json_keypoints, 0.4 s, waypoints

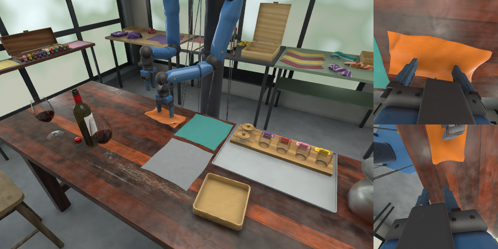R 368 -168 132, 0 0 -100, 100 0 0, 38. L 425 -1 31, 0 1 -100, 0 -100 -1, 90. Base. Camera 1207 756 724, -64 -49 -59, -60 80 -1
{"right": {"points": [367.9, -167.8, 251.9, 338.9, -167.7, 131.9, 396.9, -167.5, 131.9]}, "left": {"points": [424.3, -1.6, 150.5, 424.3, -55.8, 30.1, 424.8, 54.2, 30.9]}, "base": [0.0, 0.0, 0.000]}

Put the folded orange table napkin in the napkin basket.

{"right": {"points": [367.8, -167.9, 251.9, 338.8, -167.7, 131.9, 396.9, -167.5, 131.9]}, "left": {"points": [424.1, -1.7, 134.2, 424.2, -56.0, 13.9, 424.7, 53.9, 14.5]}}
